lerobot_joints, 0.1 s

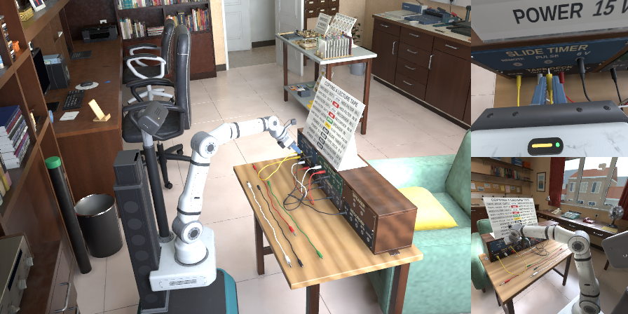R joints -33 15 84 -20 45 32, 631 300 882, 63 11 -77, 17 -99 0, 10. Torso joints 124. Camera 257 -1567 1862, 3 88 -47, 100 -7 -7
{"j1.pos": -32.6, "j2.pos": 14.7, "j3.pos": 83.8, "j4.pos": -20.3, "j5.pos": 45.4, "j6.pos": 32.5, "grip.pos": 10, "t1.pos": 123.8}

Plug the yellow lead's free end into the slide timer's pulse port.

{"j1.pos": -32.4, "j2.pos": 15.3, "j3.pos": 83.1, "j4.pos": -20.0, "j5.pos": 45.5, "j6.pos": 32.1, "grip.pos": 5, "t1.pos": 123.8}
